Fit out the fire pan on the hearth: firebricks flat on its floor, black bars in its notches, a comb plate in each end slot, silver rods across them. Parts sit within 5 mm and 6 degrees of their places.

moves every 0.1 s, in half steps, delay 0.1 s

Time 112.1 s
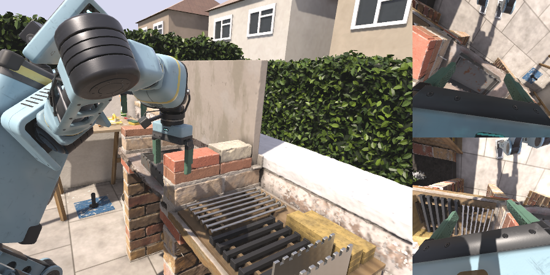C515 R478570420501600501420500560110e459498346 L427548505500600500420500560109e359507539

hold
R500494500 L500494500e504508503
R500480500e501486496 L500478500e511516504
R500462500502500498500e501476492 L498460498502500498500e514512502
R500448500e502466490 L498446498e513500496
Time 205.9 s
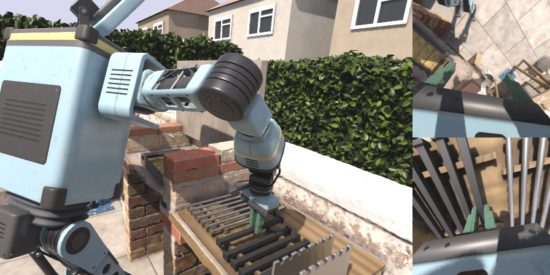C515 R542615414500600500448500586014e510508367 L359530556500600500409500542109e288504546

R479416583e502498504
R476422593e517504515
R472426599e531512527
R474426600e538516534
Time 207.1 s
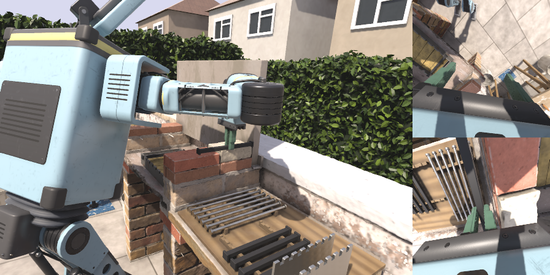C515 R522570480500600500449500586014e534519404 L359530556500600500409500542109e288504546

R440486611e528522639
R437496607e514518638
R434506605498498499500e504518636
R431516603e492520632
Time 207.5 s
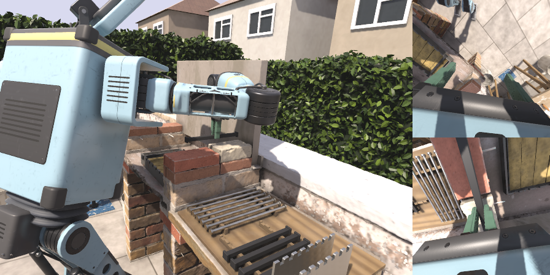C515 R509569504500600500449501586013e538524433 L359530556500600500409500542109e288504546

R429524602e481522623
R428536595502500501500e471524613
R427546589e464528606
R426552587e458530600
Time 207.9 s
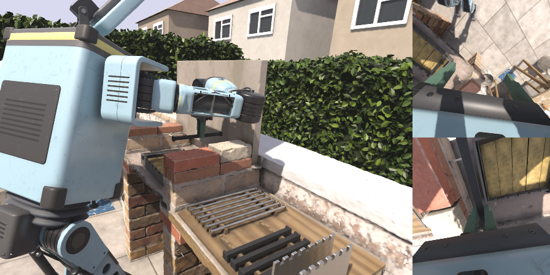C515 R493576525500600500449501586013e533529459 L359530556500600500409500542109e288504546

R425558586e451532596
R426558584e443530590
R427558582e436530585
R427558582e429530581
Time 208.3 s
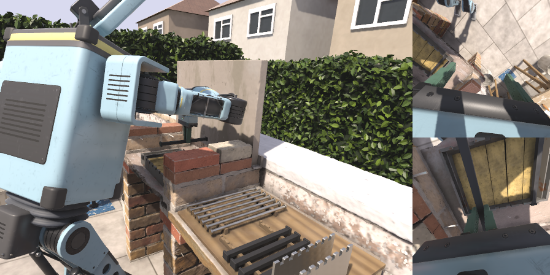C515 R479587541500600500449501586013e524534475 L359530556500600500409500542109e288504546

R426562584e420530578
R428558583e415526571
R436554574e419522559
R447550559e427520545
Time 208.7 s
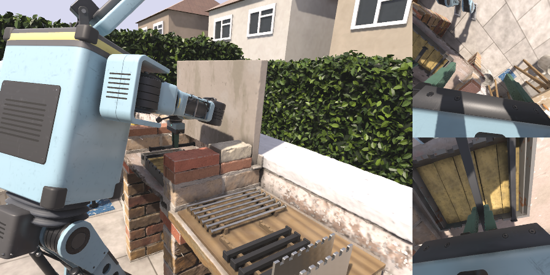C515 R462600559500600500449501586013e507540492 L359530556500600500409500542109e288504546

R469538537e450516526
R487532518e473514510
R499528506e490514501
R502518501e497508501
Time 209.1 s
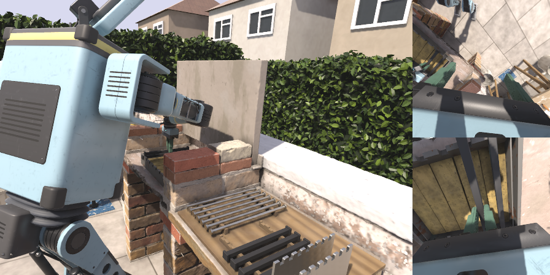C515 R456609566500600500449500586013e495544499 L359530556500600500409500542109e288504546

R501506498500502500500
R501500498
R500498500
hold
hold
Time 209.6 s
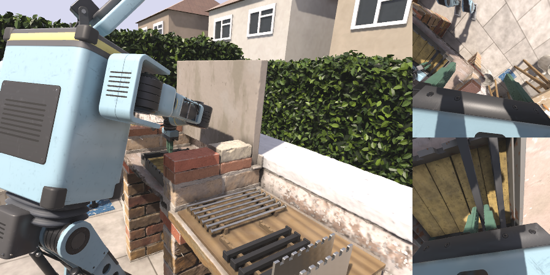C515 R456611566501600500449500586013e494545499 L359530556500600500409500542109e288504546

hold
R500500500
R500506500
R500508500
R500508500
R500508500
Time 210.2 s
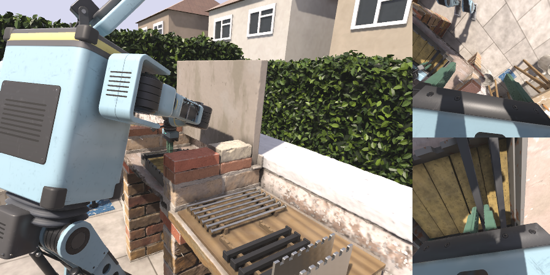C515 R456612566501600500449500586013e494546499 L359530556500600500409500542109e288504546

R500510500
R500510500
R500508500
R499508502
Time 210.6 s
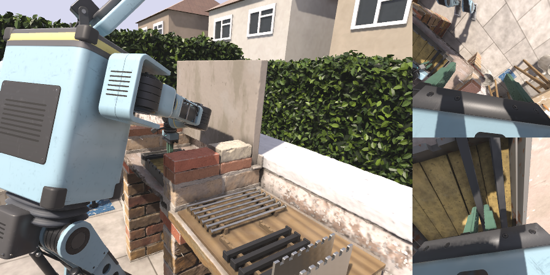C515 R456615566501600500449500586013e493547498 L359530556500600500409500542109e288504546

R499506502
R498504499
hold
hold
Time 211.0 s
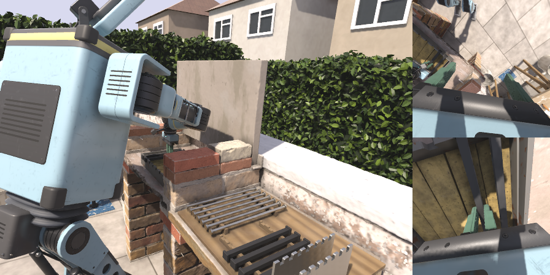C515 R456616566500600500449500586014e493548498 L359530556500600500409500542109e288504546

R501502498500500500512
hold
hold
hold
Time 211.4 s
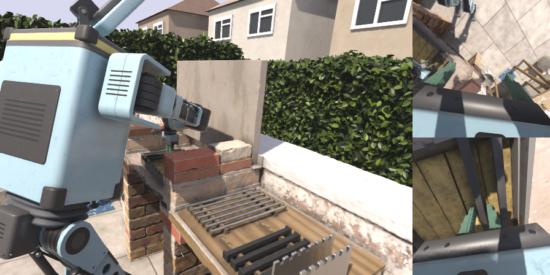C515 R456617566500600500449500586026e493548498 L359530556500600500409500542109e288504546

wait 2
R500478500
R501452498
R513422486
R528410468e555456481
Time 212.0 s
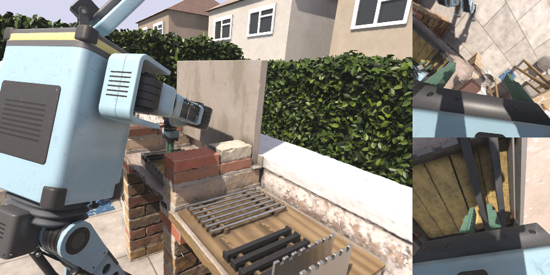C515 R457607565501600501449500586026e496544498 L359530556500600500409500542109e288504546

R552416442
R570432420
R580444410498498499500
R580444410
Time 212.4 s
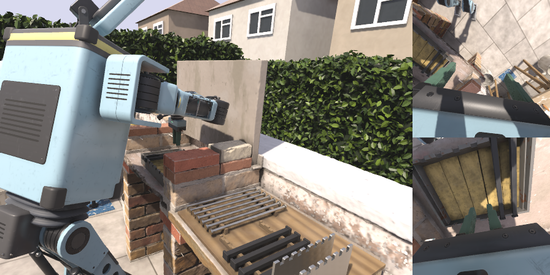C515 R468593552501600501449499586026e510539490 L359530556500600500409500542109e288504546

R580444410e576468413
R579444409e571464407
R580446407497500501500
R580448407
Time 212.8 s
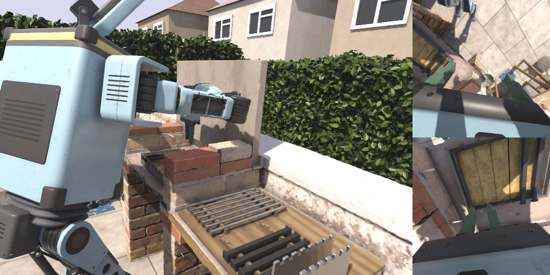C515 R488579531501600501449500586026e530531465 L359530556500600500409500542109e288504546

R578454406
R578462402
R577470397
R573478395
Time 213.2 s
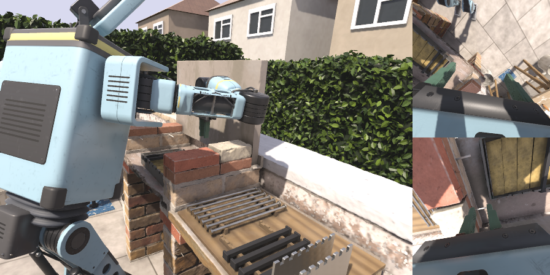C515 R505570510501600500449500586026e538526440 L359530556500600500409500542109e288504546

R569488390
R567496389
R563504388
R559514386
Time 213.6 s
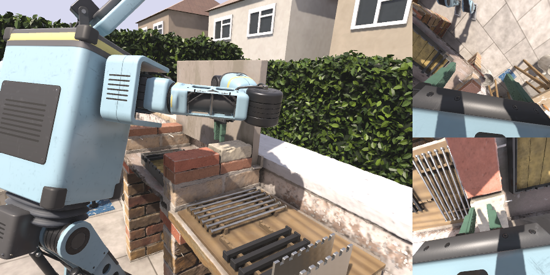C515 R518569489501600500449500586026e538522418 L359530556500600500409500542109e288504546

R552524387499498502500
R548534387e446470383
R543544386
R539550390
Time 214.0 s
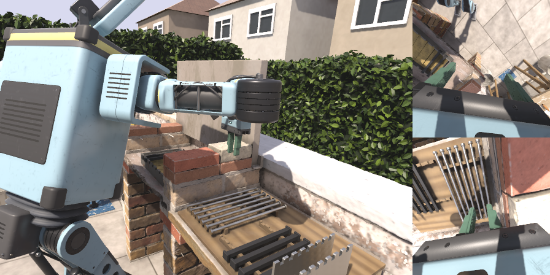C515 R529575464500600500448500585026e528515390 L359530556500600500409500542109e288504546

R534556390
R533558392e436474430
R534558390e439480441
R534558390
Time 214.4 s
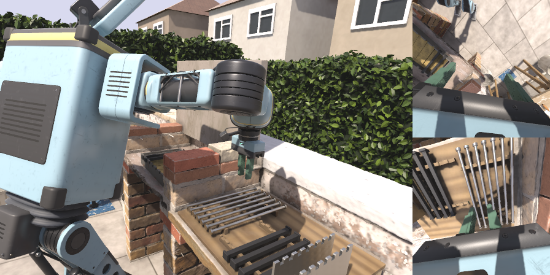C515 R538589437500600499447501585026e511508369 L359530556500600500409500542109e288504546

R533560392
R532558394
R529552403501502498500e469498477
R524548419e480506483
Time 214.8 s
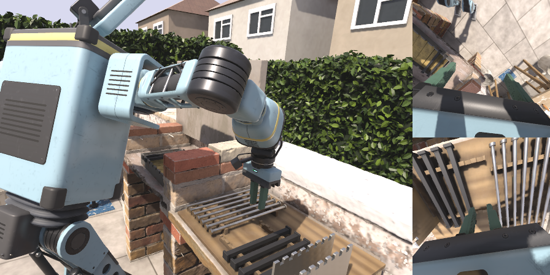C515 R545601414500600499448501585026e503505363 L359530556500600500409500542109e288504546

R517542447500500500500e496510495
R509536473
R504528493
R500518500
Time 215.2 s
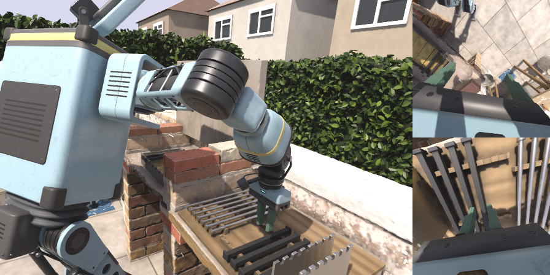C515 R547608406500600499447501585026e503507362 L359530556500600500409500542109e288504546

R499508502
R500502500
hold
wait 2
R500512500502502501500
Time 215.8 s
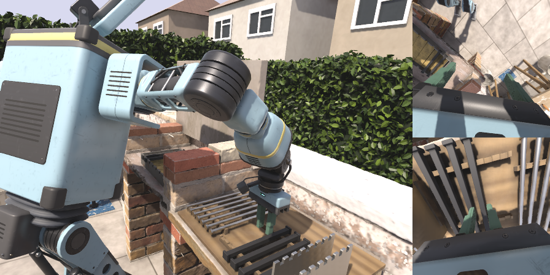C515 R547610406500600499447501585026e504507363 L359530556500600500409500542109e288504546

R500524500
R500530500502502501500
R500532500
R500530500
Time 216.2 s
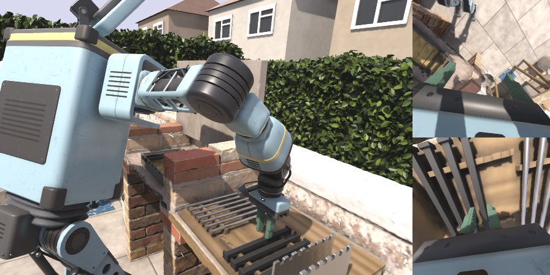C515 R547615406500600500449500586026e506509364 L359530556500600500409500542109e288504546

R500526500e509514505
R500520500
R502512501
R500506500
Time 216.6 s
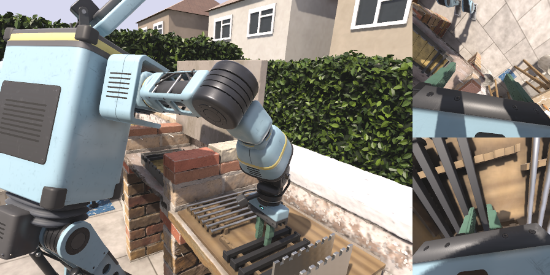C515 R547620406500600500448500586026e508512366 L359530556500600500409500542109e288504546

R500502500
hold
hold
R500500500500500500474
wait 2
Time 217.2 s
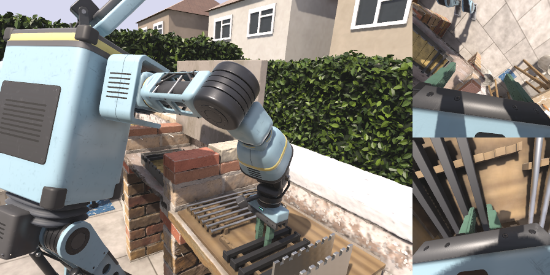C515 R547621406500600500448500586017e508512366 L359530556500600500409500542109e288504546

hold
hold
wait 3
R500476500
R499452506
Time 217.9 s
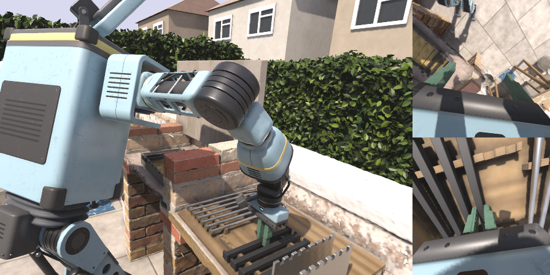C515 R547621406500600500448500586013e508511365 L359530556500600500409500542109e288504546

R489432535
R477420568e491486495
R472418592e504494505
R470424603e520502517
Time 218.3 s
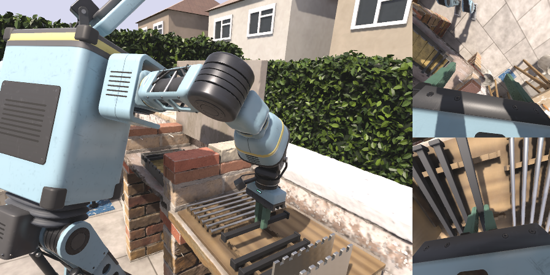C515 R544605416500600500449500586013e506508364 L359529556500600500409500542109e288504546

R468430606500498500500e532508525
R468428606500498500500e539514532
R466430605e548518544
R467430608500500500500e556522556
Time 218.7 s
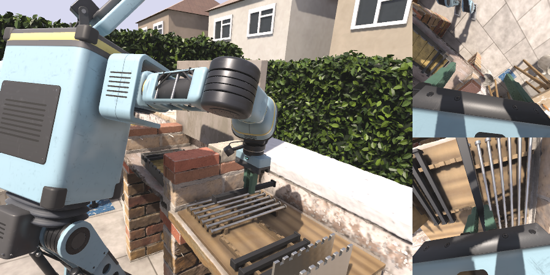C515 R537590439500600500449500586013e514510371 L359530556500600500409500542109e288504546

R467432608e560524568
R467432608e563524583
R464438609e564528597
R458448612500498500500
